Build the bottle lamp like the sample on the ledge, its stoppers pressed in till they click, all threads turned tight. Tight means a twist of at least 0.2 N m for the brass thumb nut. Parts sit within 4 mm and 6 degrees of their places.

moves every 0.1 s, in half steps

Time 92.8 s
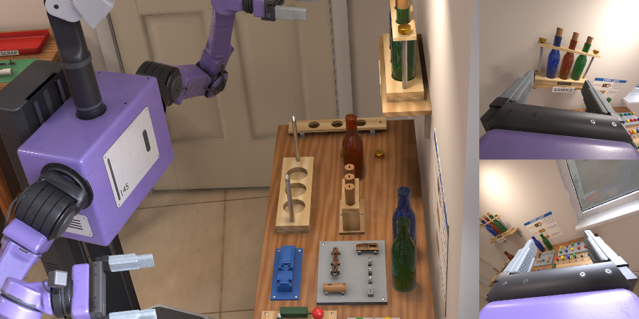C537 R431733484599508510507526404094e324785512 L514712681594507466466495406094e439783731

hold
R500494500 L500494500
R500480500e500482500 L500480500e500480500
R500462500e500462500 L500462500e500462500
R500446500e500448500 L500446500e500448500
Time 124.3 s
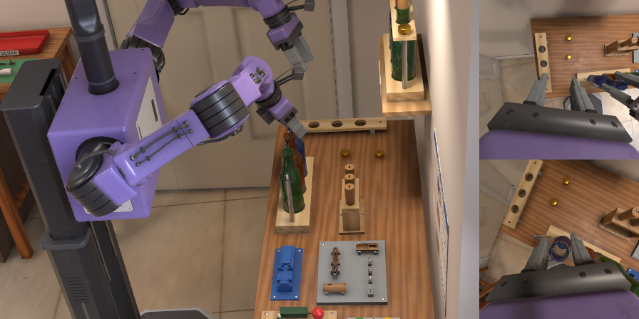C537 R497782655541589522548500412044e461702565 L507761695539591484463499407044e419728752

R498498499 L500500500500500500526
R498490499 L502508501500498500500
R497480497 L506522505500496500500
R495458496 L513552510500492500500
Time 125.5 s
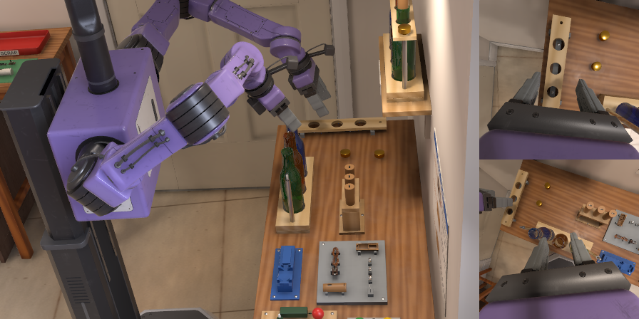C537 R494762633542589519540501408044e454691546 L518801703540591494486500401070e426729750

R498496368497518503500 L520562509
R498496368497518503500 L511536505500496500500
R496498367497518503500 L506518501
R496498367498518504500
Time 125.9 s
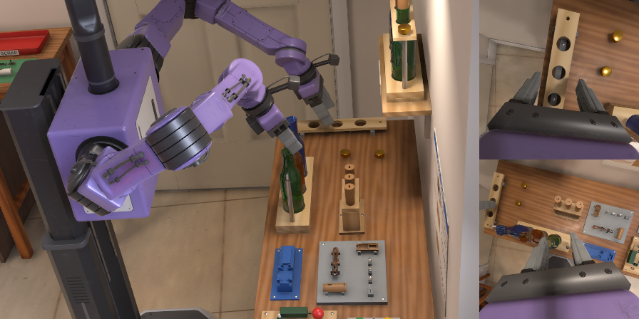C537 R493762610542590514530500405044e446690528 L520808704540591495489499401070e431728748

R496498367498520504500
R496498367498520504500
R496498371497518501500
R498498387497516501500
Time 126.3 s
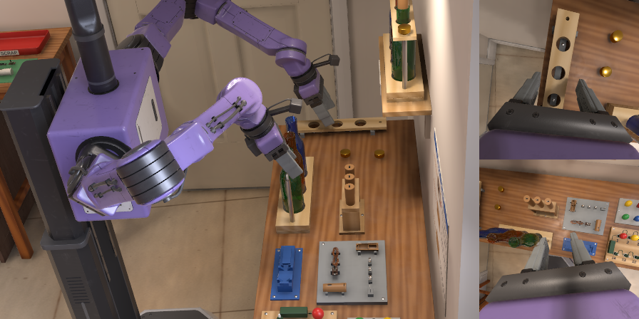C537 R493761588543590509520500402044e435694511 L520808704540591495489499401070e431728748

R498498407499514502500
R499498438
R499500462
R500502485497502501500
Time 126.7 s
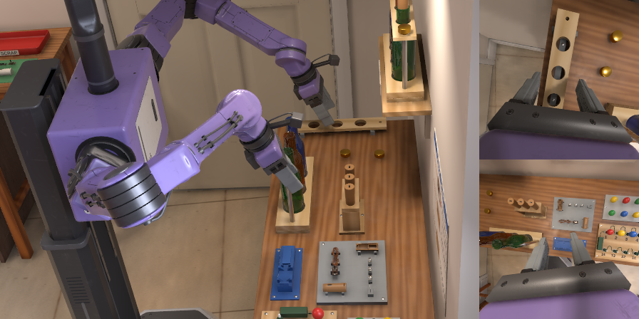C537 R493761577542590507515501401044e427698503 L520808704540591495489499401070e431728748

R501500494
hold
hold
hold
L503508499
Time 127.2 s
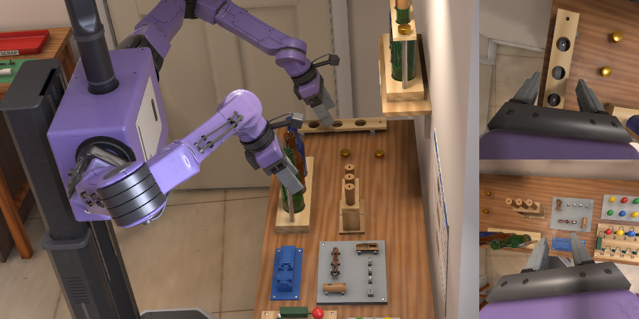C537 R493761577542591506514500401044e427698502 L520808704540591495489499401070e431728748

L509518500
L517536501
L523546502
L524550500
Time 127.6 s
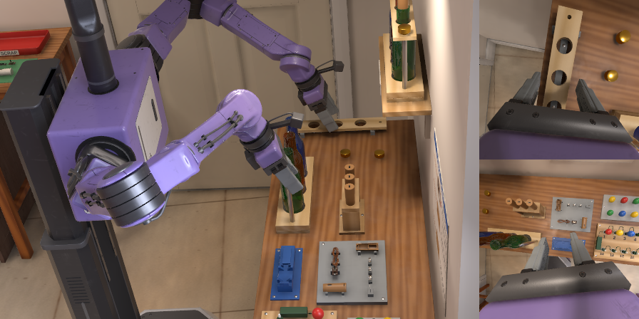C537 R493761577542591506514500401044e427698502 L523814704540591495489499401070e435728746

L520542500
L513526499501500498500
L506512501
hold
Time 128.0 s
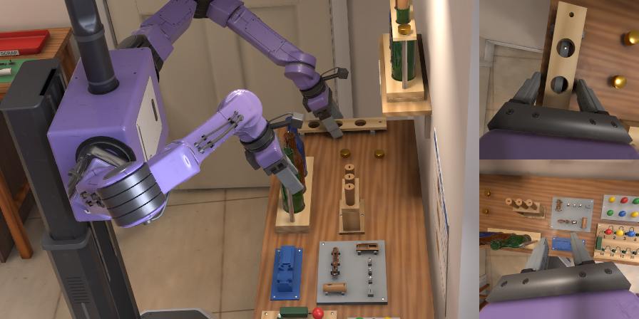C537 R493761577542591506514500401044e427698502 L525819704541591495489500401070e440727744

L500500500
hold
L500500500500500500460
L500500500500500500460
L500500500500500500460
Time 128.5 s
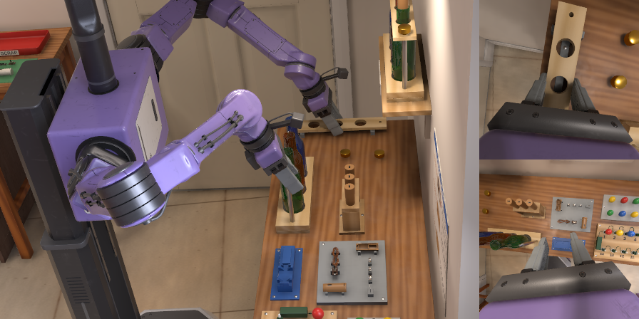C537 R493761577542591506514500401044e427698502 L525819704541591495489500401047e440727744

L500500500500500500490
L500494500500500500490
L500482500500500500490
L500462500
L498442499
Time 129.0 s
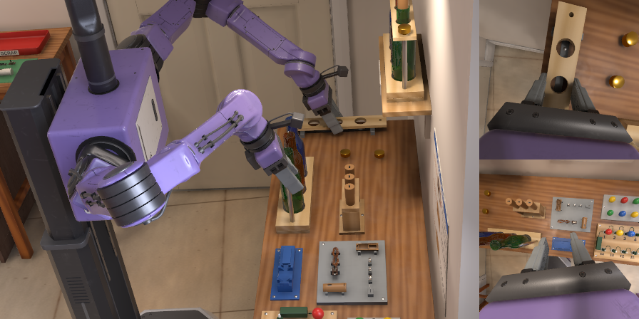C537 R493761577542591506514500401044e427698502 L526816704541591495489500401047e439726744

L498440499
L500454500
L500476500
hold
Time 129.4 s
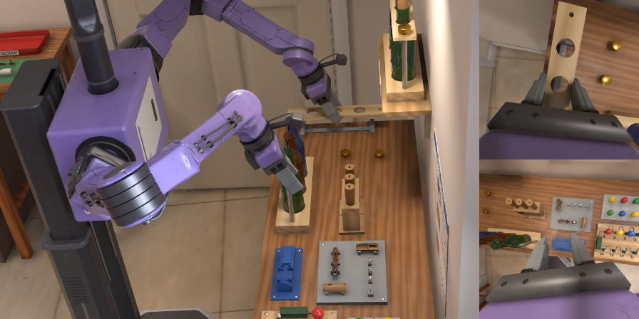C537 R493761577542591506514500401044e427698502 L525808704541591495489500401047e436725746

L500496500
L500498500
hold
hold
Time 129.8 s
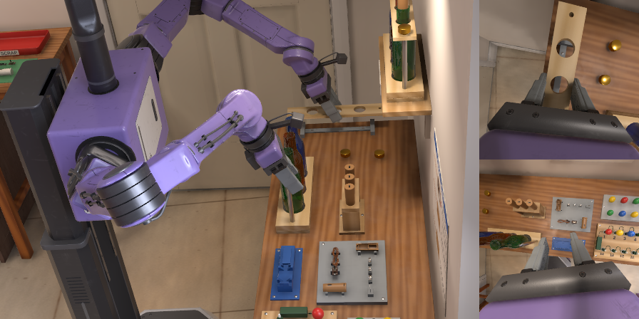C537 R493761577542591506514500401044e427698502 L525807704541591495489500401047e436725746

L498494495500504500500
L497486488500508500500
L494470475500518500500
L489454462500528500500e490484502
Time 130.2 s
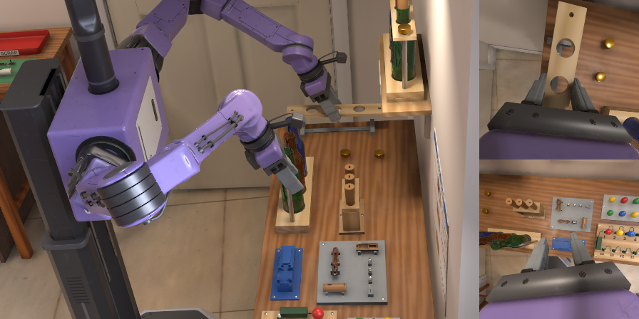C537 R493761577542591506514500401044e427698502 L525804702540591493482500402047e435725746

L485440450500538500500
L484432442500544500500
L483428440500548500500
L481426439499548502500
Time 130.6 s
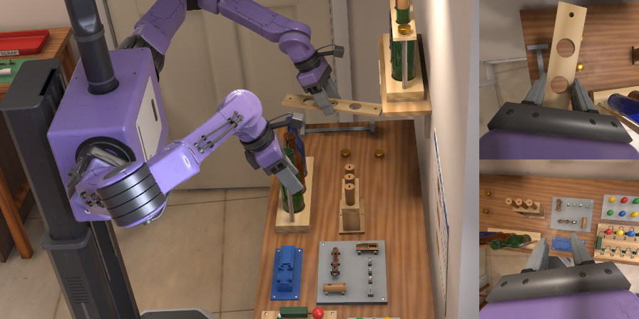C537 R493761577542591506514500401044e427698502 L522793692537591483457500410047e434722746

L481426439499548502500
L480428438499548502500
L479428436500548500500
L475432434500546500500
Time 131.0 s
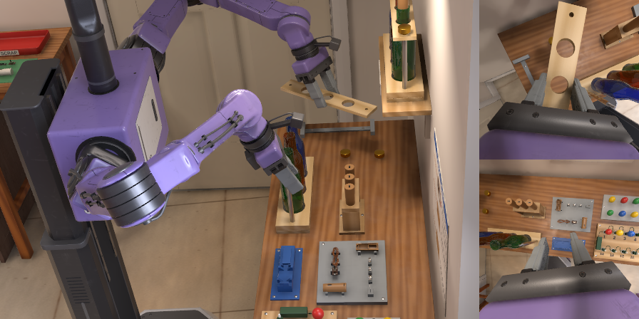C537 R493761577542591506514500401044e427698503 L518780681530591473433500425047e434718745

L472436430498546499500
L468444429498548499500
L463452426500548500500
L457460424500548500500
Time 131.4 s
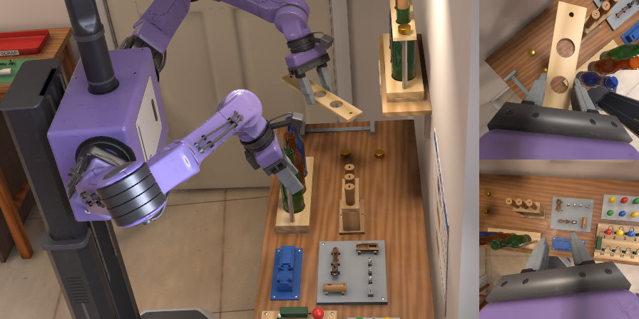C537 R493761577542591506514500401044e427698503 L513771669522591466415500447047e437714743

L452470421499546502500
L447480422499546502500
L446490421499548502500
L446496421498548499500
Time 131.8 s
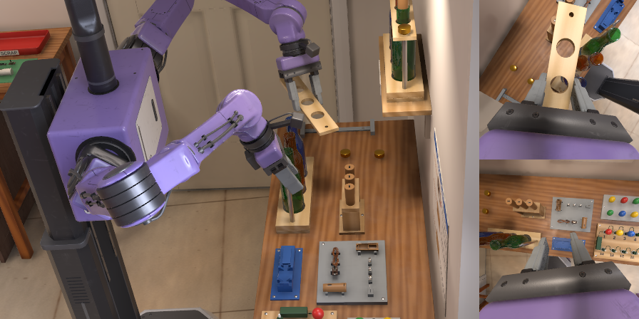C537 R493761577542591506514500401044e427698503 L504768655511591461404500473047e441710739

L446502419498548499500e532480468
L448504420498546499500
L451508423500544500500
L459512431500538500500
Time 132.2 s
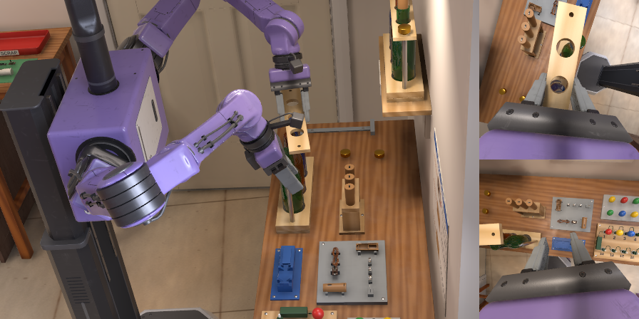C537 R493761577542591506514500401044e427698503 L495768641500591459400500500047e447707733

L470516449499530502500
L480518467497520501500
L489514484
R499500502 L496510494
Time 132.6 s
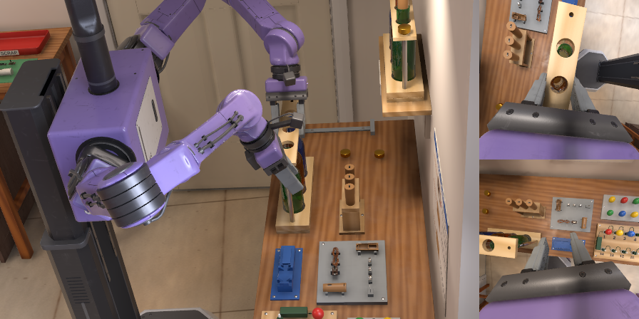C537 R493761577542591506514500401044e427698503 L492771636495591459401500512047e451707729

hold
hold
hold
L499502502
L499504502
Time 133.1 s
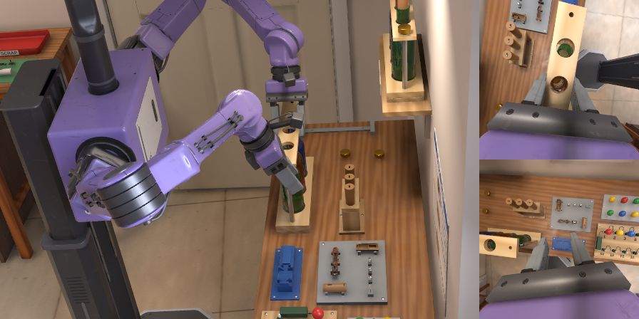C537 R493761577542591506514500401044e427698503 L492772636495591459401500512047e452707729

L499510502501500498500
L500518500
L498526499
L498530499
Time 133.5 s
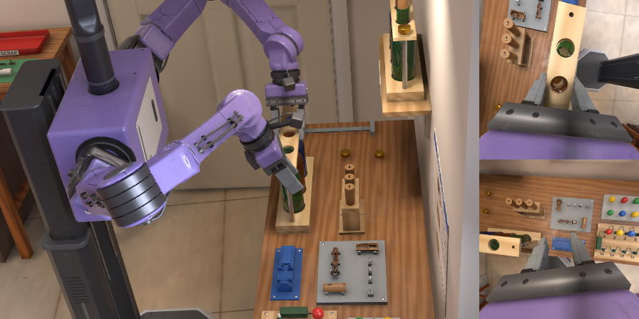C537 R493761577542591506514500401044e427698503 L492775636496591459401500512047e452708729

L500530500
L500526500
L500520500
L500516500
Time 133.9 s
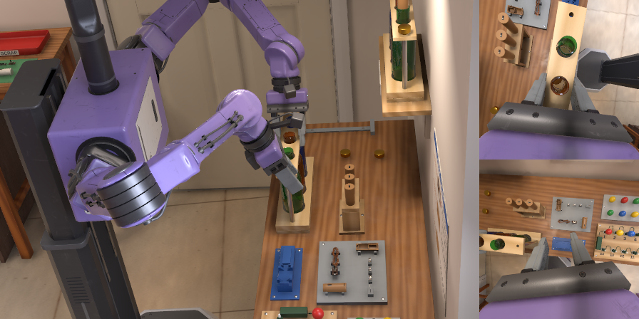C537 R493761577542591506514500401044e427698503 L492780636496591459401501512047e453710729

L500510500
hold
L500502500
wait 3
L500502500
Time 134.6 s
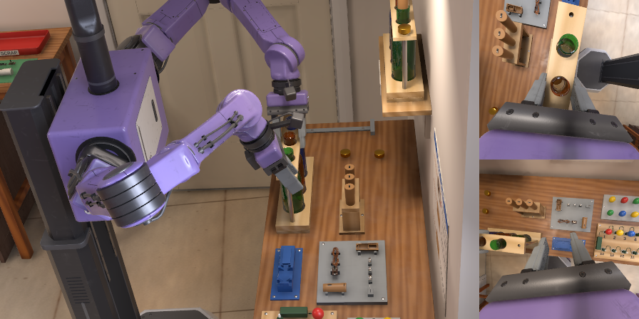C537 R493761577542591506514500401044e427698503 L492781636496591459401501512047e453710729

L500506500
L499514502
L499516502
L500514500
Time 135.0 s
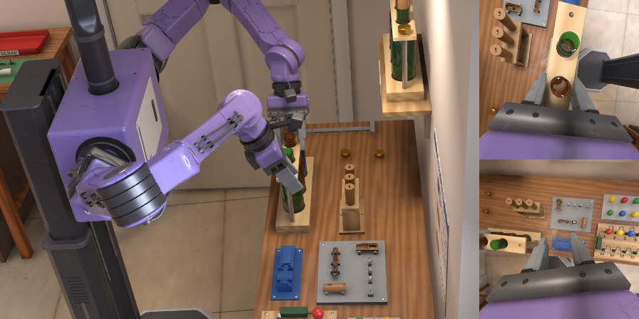C537 R493761577542591506514500401044e427698503 L492783636496591459401501512047e454711729

L500510500
hold
hold
hold
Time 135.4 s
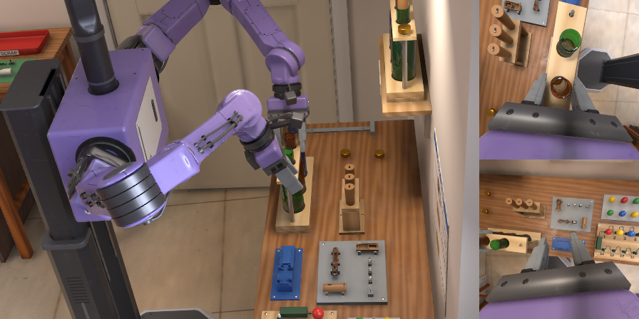C537 R493761577542591506514500401044e427698503 L492784636496591459401501512047e454711729

L500500500500500500517
hold
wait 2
L500496500
L500488500
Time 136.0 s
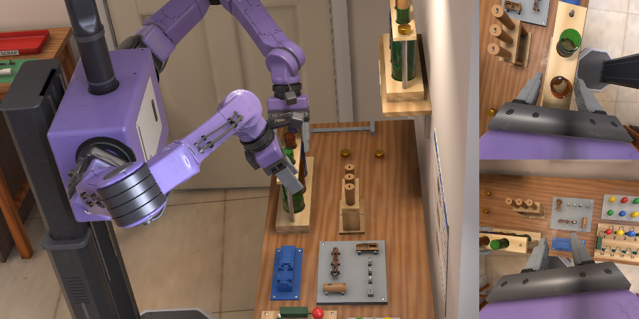C537 R493761577542591506514500401044e427698503 L492784636496591459401501512064e454711729

L499470502
L500446504e485476504
L501424507
L503412508500496500500
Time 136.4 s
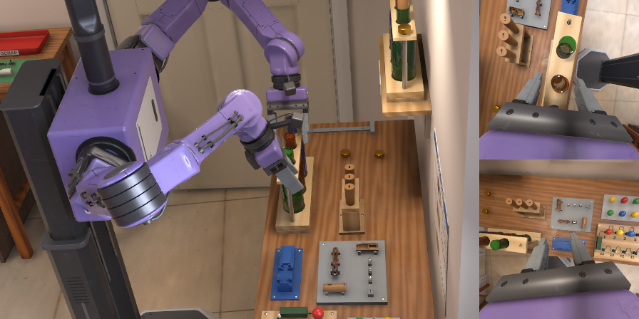C537 R493761577542591506514500401044e427698503 L492776636496591459401501512064e452708729

L510422511500490500479
L523446517500482500500
L536478523500474500500
L548506526500464500500
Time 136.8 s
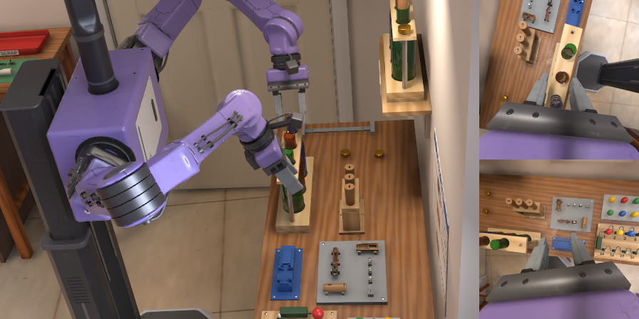C537 R493761577542591506514500401044e427698503 L495765639500591459400501503043e449706731

L555524529500458500500
L558532533498454499500
L558534533498454499500
L557534534498454499500
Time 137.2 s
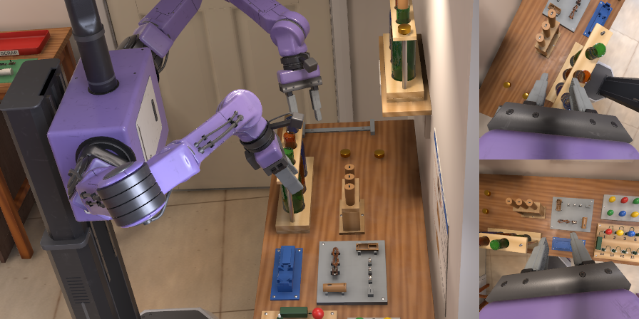C537 R493761577542591506514500401044e427698503 L505770644510591459403501477044e448708732

L557534534498454499500
L557536534501454498500
L555538534501454498500e507500494
L555538534501454498500e508498493
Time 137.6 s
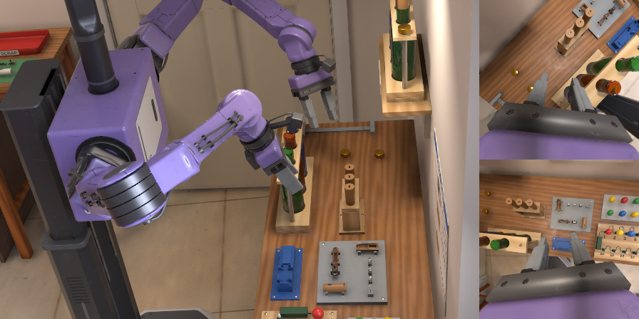C537 R493761577542591506514500401044e427698503 L515776650521591464413501451044e449709732

L552540535498454499500e510500492
L552540536498454499500
L549542537499454497500
L547544537499454497500
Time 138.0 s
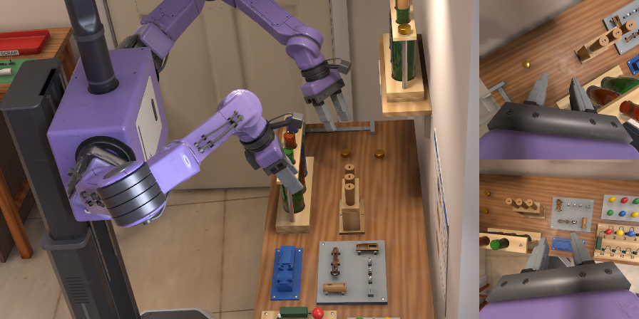C537 R493761577542591506514500401044e427698503 L524783656531590470429500429044e451709731

L544548535501454498500
L542550534500454500500
L542550534500454500500
L541552531499454497500
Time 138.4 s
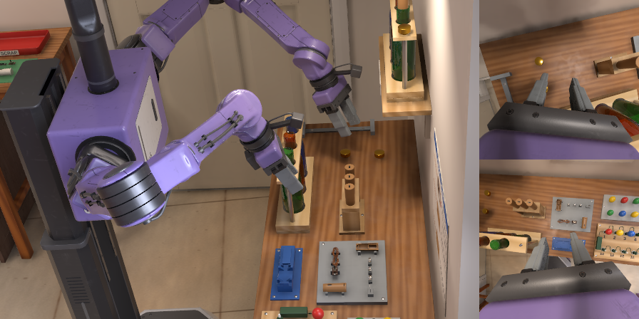C537 R493761577542591506514500401044e427698503 L531792662538590479451500413044e455711728

L542552530499454497500
L542552528499454497500
L541552527498456499500e531512466
L538552523500460500500
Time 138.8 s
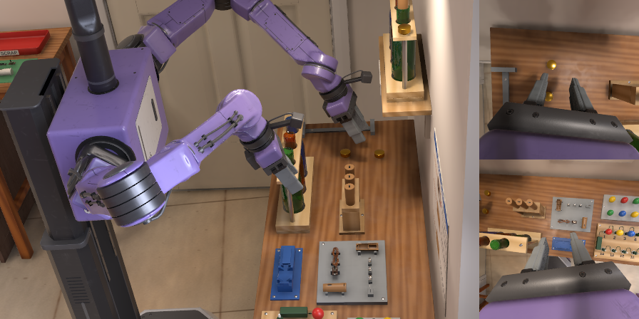C537 R493761577542591506514500401044e427698503 L539801667543590490477500403044e460714723

L534546517500468500500
L526538511501480498500e524504465
L517528506501488498500e518498471
L510516502e512494479
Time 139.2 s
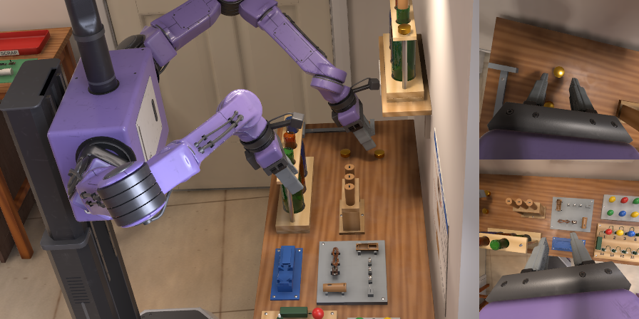C537 R493761577542591506514500401044e427698503 L544809670544590496492500400043e464715717

Le504496491
L502502501
hold
hold
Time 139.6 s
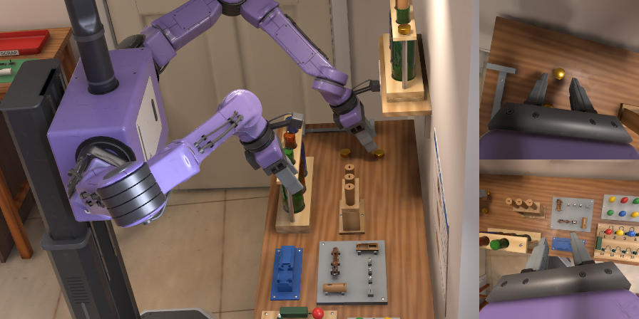C537 R493761577542591506514500401044e427698503 L544810670544590497493500400043e465715716

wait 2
R500504500 L498498499
R500514500e499510502 Le495506502
R500524500e499522502 L500498500e491512505
R500534500e497534501 Le490518507
